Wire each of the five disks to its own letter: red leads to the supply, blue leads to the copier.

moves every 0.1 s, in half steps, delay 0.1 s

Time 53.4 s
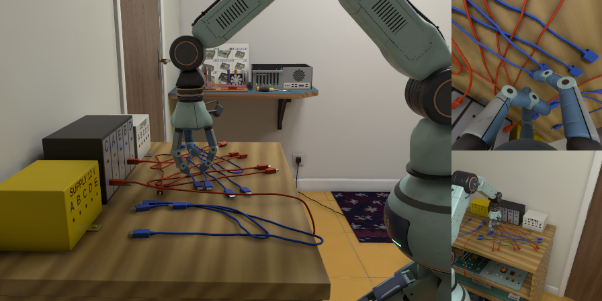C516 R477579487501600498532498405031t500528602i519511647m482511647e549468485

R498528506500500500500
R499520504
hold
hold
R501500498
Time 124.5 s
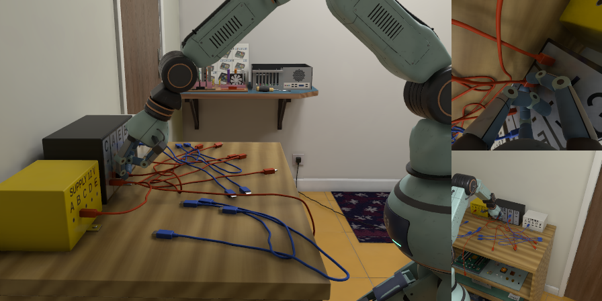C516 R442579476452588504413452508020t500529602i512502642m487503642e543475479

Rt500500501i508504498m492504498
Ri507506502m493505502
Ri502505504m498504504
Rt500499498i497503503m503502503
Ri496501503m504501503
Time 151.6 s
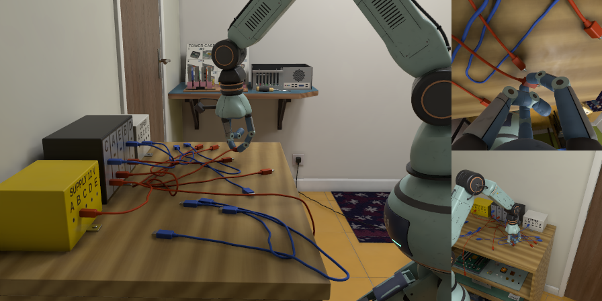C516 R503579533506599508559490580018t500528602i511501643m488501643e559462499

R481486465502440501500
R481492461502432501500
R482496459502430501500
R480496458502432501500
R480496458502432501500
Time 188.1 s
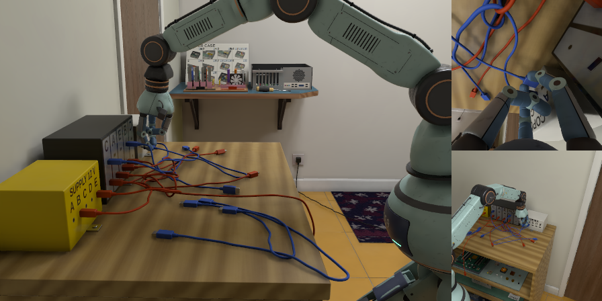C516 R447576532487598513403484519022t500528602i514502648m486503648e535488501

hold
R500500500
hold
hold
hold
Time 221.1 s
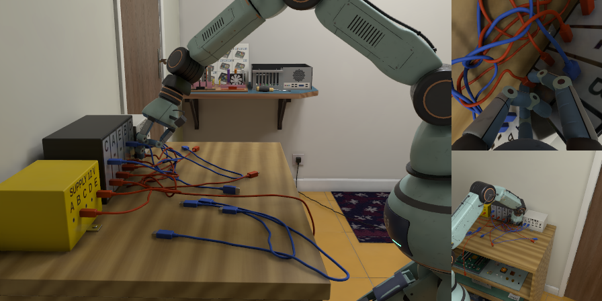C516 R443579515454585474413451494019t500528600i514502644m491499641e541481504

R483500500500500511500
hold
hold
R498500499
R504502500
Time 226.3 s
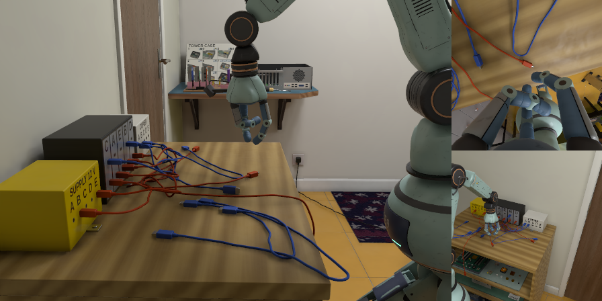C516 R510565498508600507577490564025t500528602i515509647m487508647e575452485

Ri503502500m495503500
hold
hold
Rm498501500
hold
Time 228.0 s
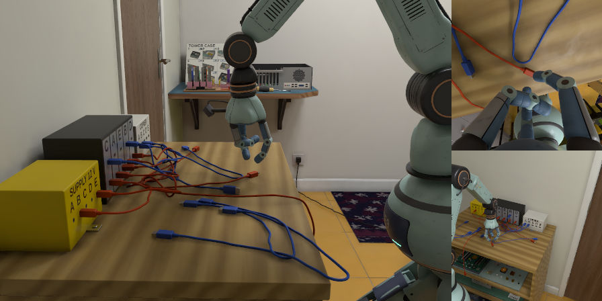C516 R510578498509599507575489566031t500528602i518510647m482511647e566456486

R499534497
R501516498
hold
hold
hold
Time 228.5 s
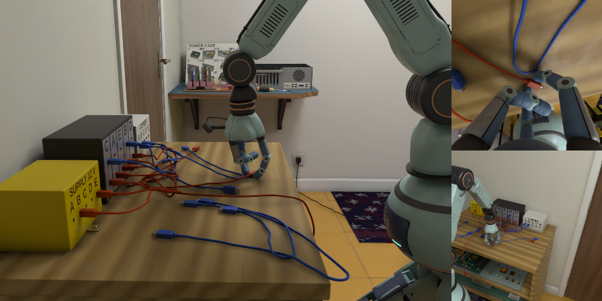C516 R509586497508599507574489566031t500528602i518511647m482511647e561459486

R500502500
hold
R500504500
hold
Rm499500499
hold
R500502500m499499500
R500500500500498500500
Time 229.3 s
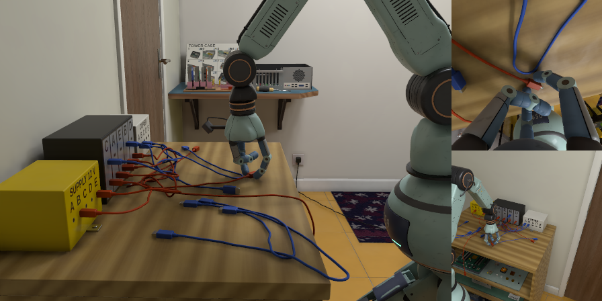C516 R509586498508599507574489566031t500528602i518511646m482511646e561459486

R500498500i501499501m500500501
hold
R500498500
R500500500i501501500m503499500
Ri489494498m515492493
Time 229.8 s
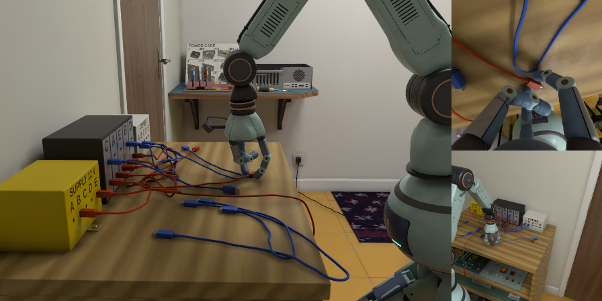C516 R509586498508599507574489567031t500528602i519510647m481510647e561459486

Ri483491491m517491491
Ri483491491m516491490
Ri482492490m516492489
Ri481496489m518495489
Ri480499490
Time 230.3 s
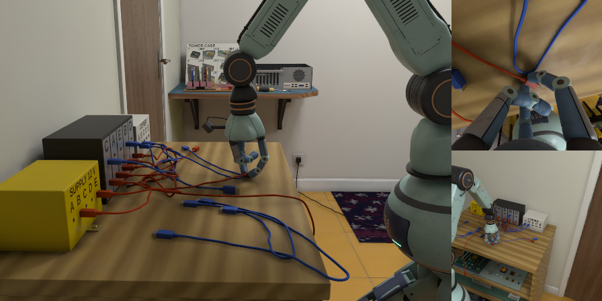C516 R509586498508599507574489567019t500528602i513502644m489500642e561459486

Rt500500498m518498490
hold
hold
hold
R497484497
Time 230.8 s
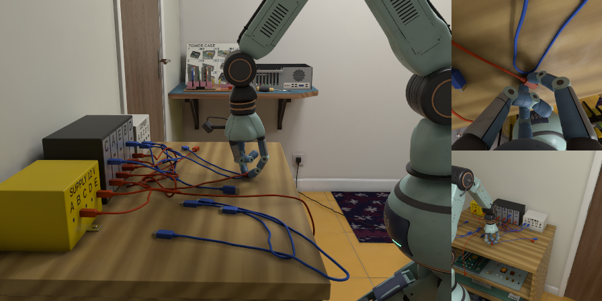C516 R509586498508599507574489567019t500528600i512503644m489500642e561459486

R492466493500498500500
R482460480501488498500
R472464466501474496500
R458474448501456496500
R448486433502440494500
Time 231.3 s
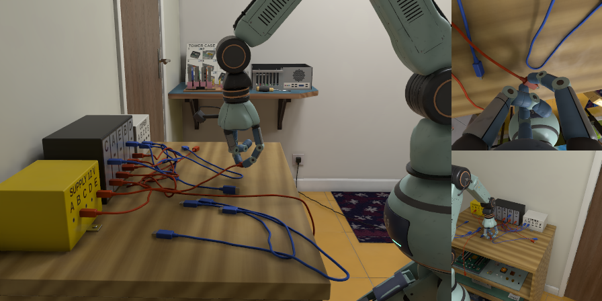C516 R504578492508599509563488577018t500528601i512503644m489500642e564457484

R446492428502434494500
R444494423500434494500
R444494423500434494500
R445496425500432494500
R447496426500434494500
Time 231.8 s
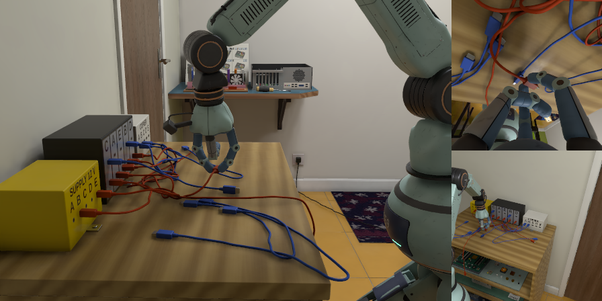C516 R489575471507598516505484598019t500528600i512503644m489500642e556463476

R446494424500434494500
R444494423501432496500
R444494423503432497500
R446494424505432498500
R447494426504432500500
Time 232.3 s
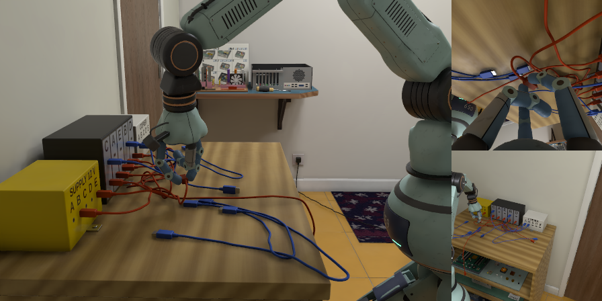C516 R474573450500598521444482581019t500528601i511504644m489499642e547472466

R447494426504434501500
R445494425504432501500
R446496424506432500500
R447496426506432502500
R447494426504432501500
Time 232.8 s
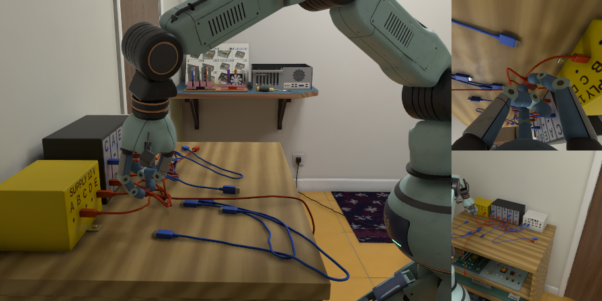C516 R459572430486597522407480530019t500528600i511504644m489499642e541483454

R447496431506436502500
R454506442504446501500
R460518459504460501500
R470526478502478501500
R480530490
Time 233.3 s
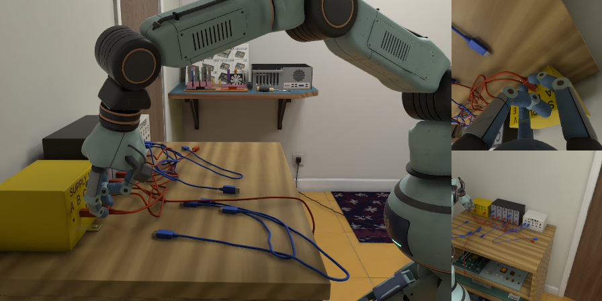C516 R446574414476596517404479481019t500528601i511504644m489499642e536496446

R488520498
hold
hold
hold
R494500500500500496500
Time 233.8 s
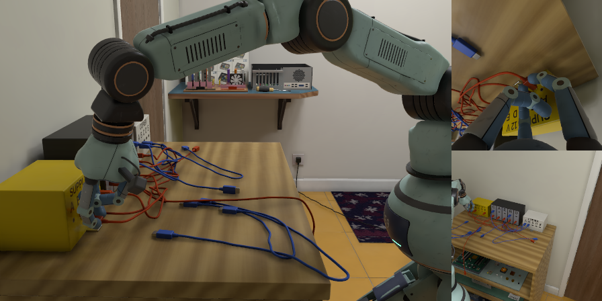C516 R444577414476596516404479480019t500528600i511504644m489499642e534502445

R489500500499500491500t500500501
R489500500498500493500t500500502
R491500501
R494500500
R494500500
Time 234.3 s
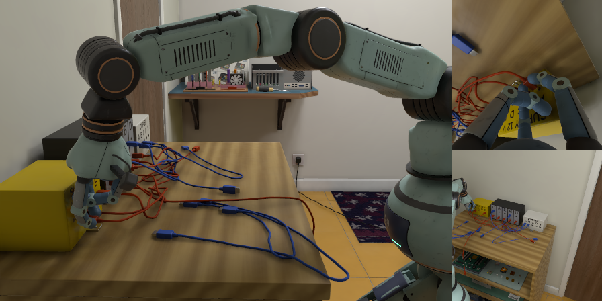C516 R442577414480597515403483480019t500528602i511504644m489499642e531509444

R493500502500500506500
R493500502501500513500
R496500500502500522500
R496502500502500529500
R497500501499500519500
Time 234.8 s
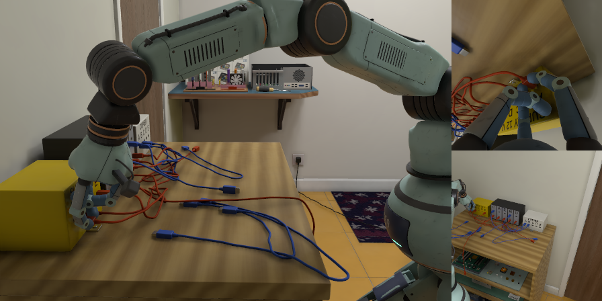C516 R440577414468593517406472480019t500528602i512502644m489497641e533503444

hold
R497500501499500502500
hold
hold
hold
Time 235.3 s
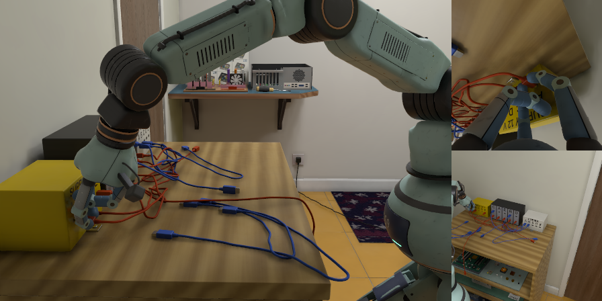C516 R440577414463592516408466480019t500528602i512502644m490497641e536497445

R495500502502500516500
R495502502501500530500
R497500501500500523500
R497500501
hold
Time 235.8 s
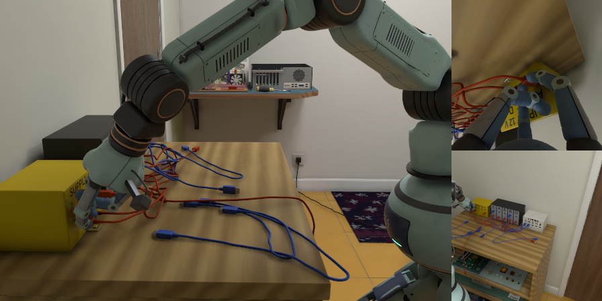C516 R440577414450585517414454480019t500528602i513501643m490497641e539492446

hold
R493498502502500511500
R491498501501500520500
R489496500501500515500
R485498501
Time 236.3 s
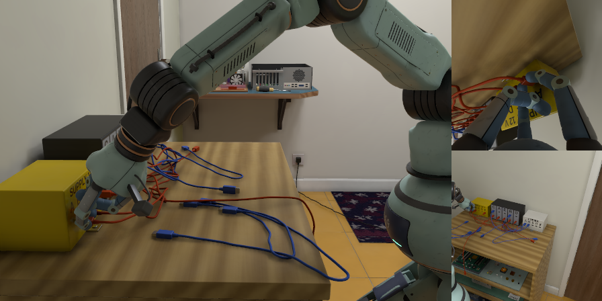C516 R439577414444581517418447480019t500528602i513499643m490497640e540490446

hold
hold
R498500499
R503502499
R504502500
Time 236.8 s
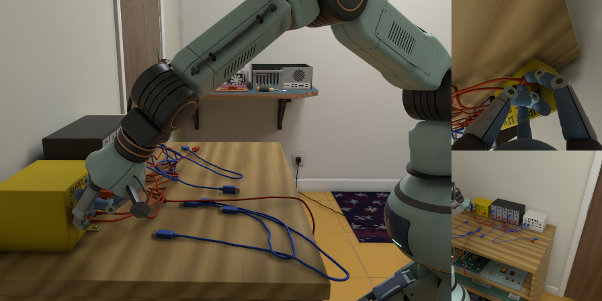C516 R438577414442580517419446479019t500528602i513499643m490496640e540490446

R506502500
R504500500
hold
hold
R496498500
R489496502
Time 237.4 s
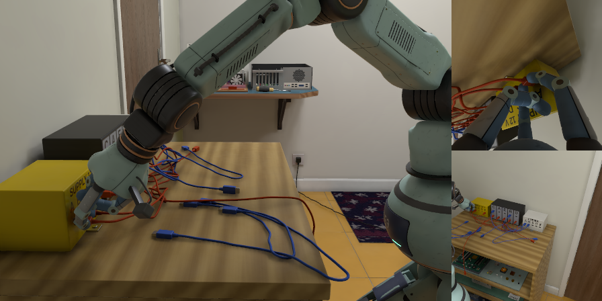C516 R439577414442580517419446479018t500528603i512502644m489499642e541489446

R484496502
R482498502
R485500501
hold
hold
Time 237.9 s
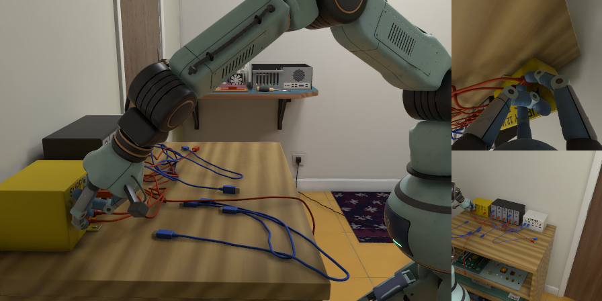C516 R437577414443580517418446479019t500528602i513497642m490495639e540491446

R489500502
hold
R489500502
hold
R497502501
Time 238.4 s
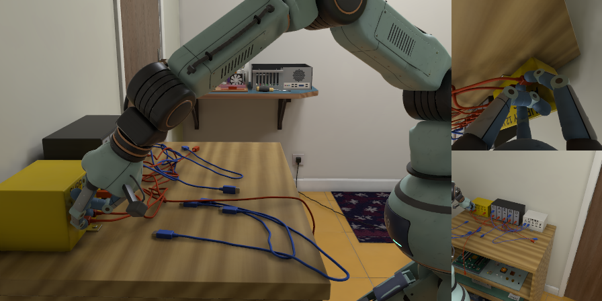C516 R437577414443580517418446479020t500528603i513497642m490494639e539491446

R504504501
R511504500
R513504501
R509502499
R504500500
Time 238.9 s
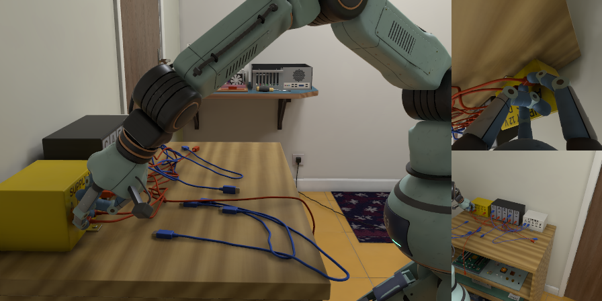C516 R439577414442580517419446479019t500528602i512503644m489500642e540489446

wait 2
Ri508504499m492504499
hold
Rt500500499i508504499m492504499
Rt500500498i508505501m493505501
Ri502503502m499504503
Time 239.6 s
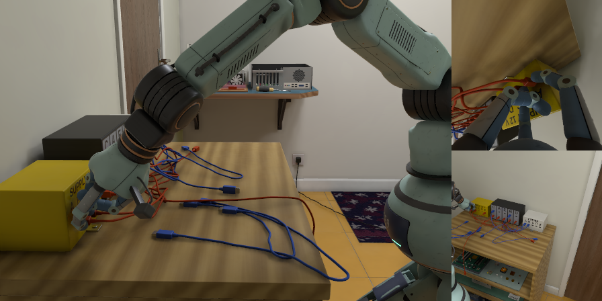C516 R440577414442580517419446479028t500528602i519507643m483504641e541489446

Ri499502503m504502503
Ri497501502m506501502
Rt500500501m504501503
Rt500500502i498500501
hold
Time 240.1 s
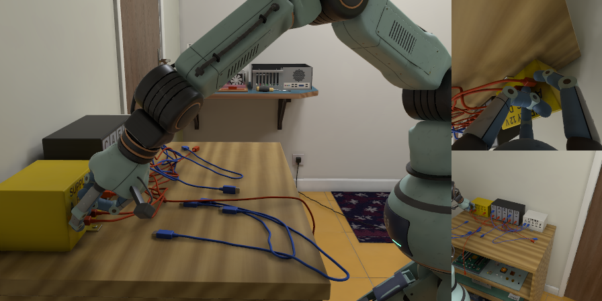C516 R439577414442580517419446479029t500528601i520510646m485508644e541489446

hold
hold
R505484498
R511470498500498500500
R521466508501486498500
R527472519502472494500
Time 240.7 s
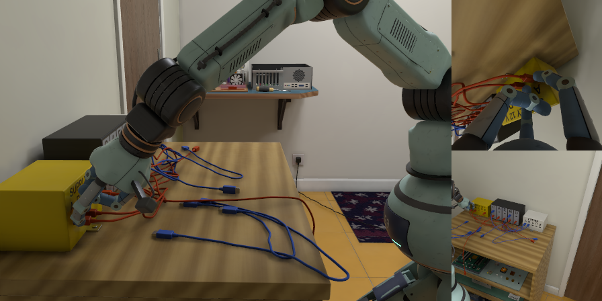C516 R441574414442580517419446479029t500528602i519510647m485508646e542487446

R534480534504456489500
R539490543506442485500
R542498548506440485500
R539500549506440485500
R538500547506442485500
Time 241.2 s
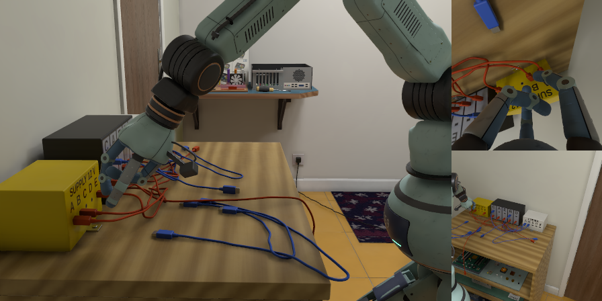C516 R451570423447585496431455444029t500528602i519510647m485508646e549472459

R538500547506442485500
R538500547506440485500
R540500547506436485500
R542498548506434483500
R541498550506432483500
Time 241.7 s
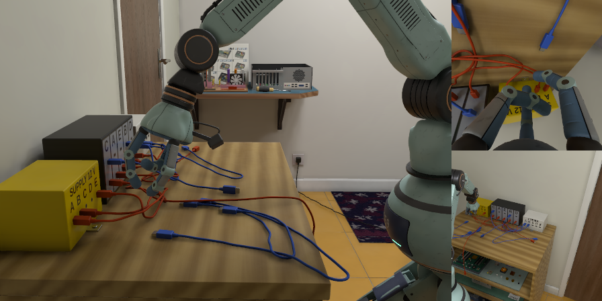C516 R462570435467591477467466412028t500528602i519510647m485508646e552466470

R541500550509434488500
R543502549513434494500
R543500549515434499500
R543500549516434502500
R543500549518434503500
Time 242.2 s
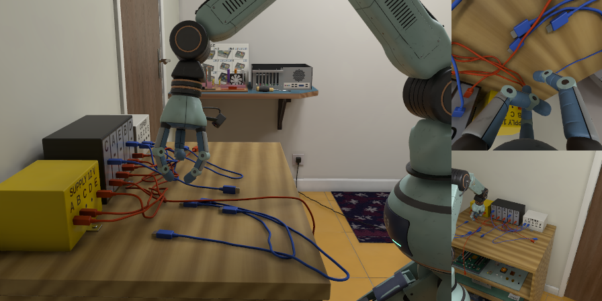C516 R474570449491596474524477406028t500528602i519510647m485508646e553465476

R542500546516436502500
R544500547516434502500
R543500549516434502500
R544500547516436502500
R544500547518436503500
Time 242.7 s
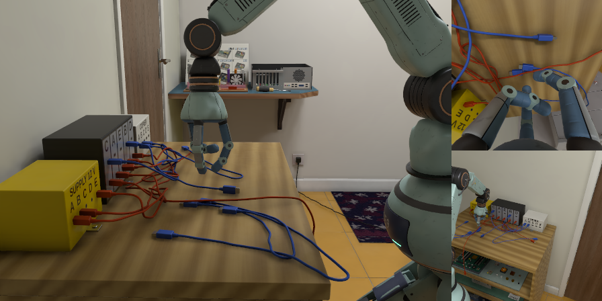C516 R486570463500599486576491436028t500528602i519510647m485508646e558461479

R539500543516442502500
R532500534513452501500
R520500520508470501500
R509500510
R501500503500498500500
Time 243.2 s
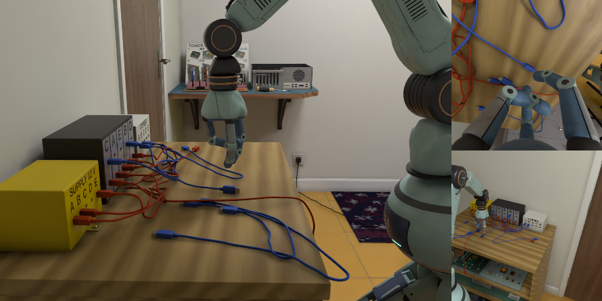C516 R496570473501600500597499478028t500528602i519510647m485508646e565457480

R500500500
hold
Rm497502500
hold
hold
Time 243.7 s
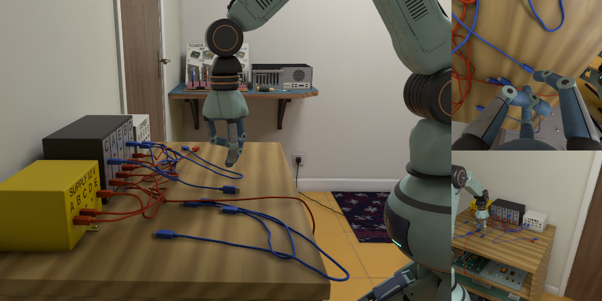C516 R496570474501600500598499479029t500528602i519510647m485509646e565457480

hold
hold
hold
hold
hold
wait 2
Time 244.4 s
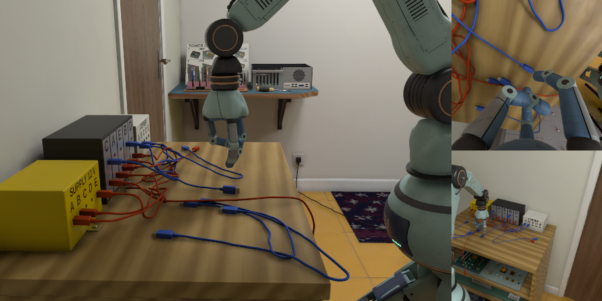C516 R496570474501600500598499479031t500528602i519510647m482510646e565457480

R494500515500520500500
R490500532500542500500
R485500544500558500500
R483500549502566501500
R483500551503570499500
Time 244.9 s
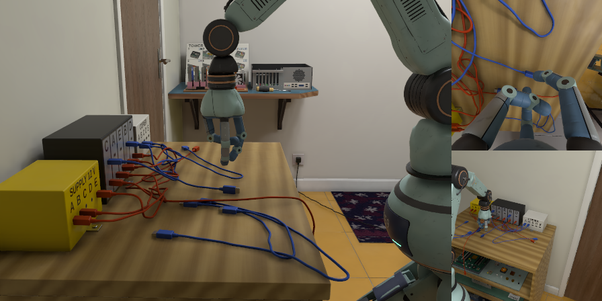C516 R494570480501600499588498453031t500528602i519510647m482510646e564457482

R484500552501572498500
R483502551500570500500
R483500551502570501500
R482500553502572501500
R484502552500568500500
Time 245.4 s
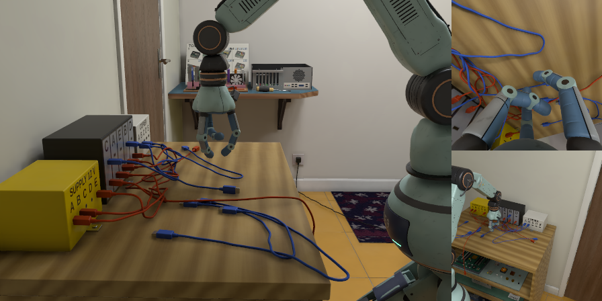C516 R490570494501600499539498408031t500528602i519510647m482510646e560460486

R484500552500568500500
R483500551502570501500
R483500551502572501500
R483500551502570501500
R484500552500568500500
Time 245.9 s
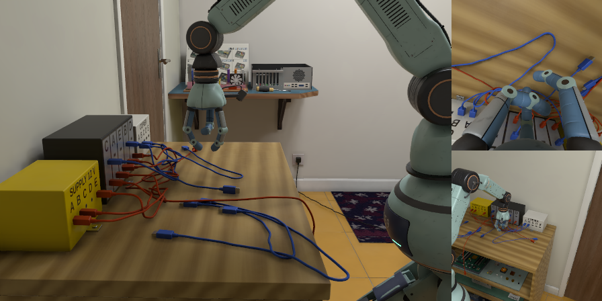C516 R485570508500600498473499404031t500528603i519510647m482510646e557463492

R484500552500570500500
R483500551502570501500
R483502551502570501500
R484500552500570500500
R484500552500570500500
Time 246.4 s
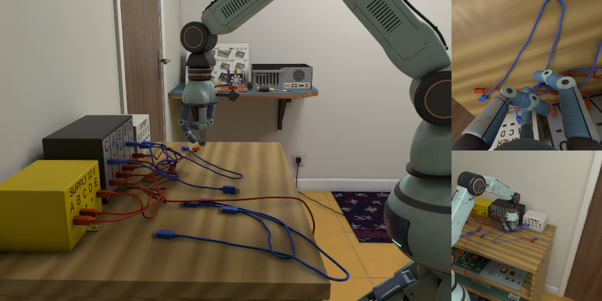C516 R480570522499600499419499442031t500528602i519510647m482510646e553467497

R484500554502570501500
R483500551502570501500
R483500551500570500500
R483500551500570500500
R484502552500570500500
